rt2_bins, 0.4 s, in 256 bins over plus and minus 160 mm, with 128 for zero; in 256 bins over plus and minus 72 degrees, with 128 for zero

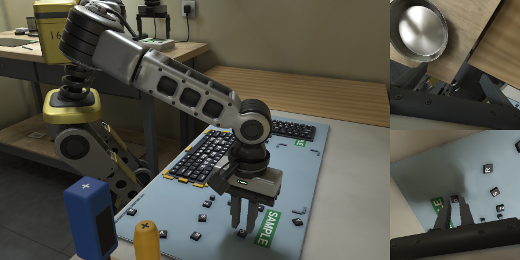R 231 -653 37, 0 0 -100, -68 73 1, 18. L 279 316 236, 0 0 -100, 87 -50 0, 110. Base. Camera -3 -1070 452, 29 86 -43, 95 -32 0

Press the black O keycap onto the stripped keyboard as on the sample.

0 128 128 114 128 128 128 213 128 128 128 128 128 128 0 128 128 128
